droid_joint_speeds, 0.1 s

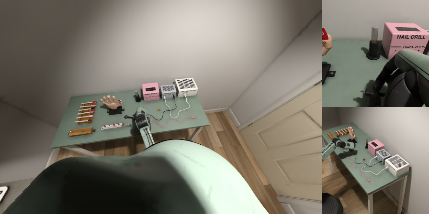R joints -49 -5 113 -4 -62 49, 400 406 55, -9 50 -86, 98 18 0, 1, tips 22 41 128, 25 67 131, 8 54 75, -14 52 67. Torso joints 646. Base. Head 25 56. Camera 94 30 834, 51 24 -83, 43 -90 0

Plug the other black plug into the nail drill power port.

[0.07, 0.08, 0.04, -0.45, -0.19, 0.59, 1.00, 0.002, 0.025, -0.015, 0.001, -0.021, -0.015, 0.000, 0.000, 0.000, 0.000, 0.000, 0.000, 0.000, 0.000, 0.000, 0.00, 0.00, 0.00]
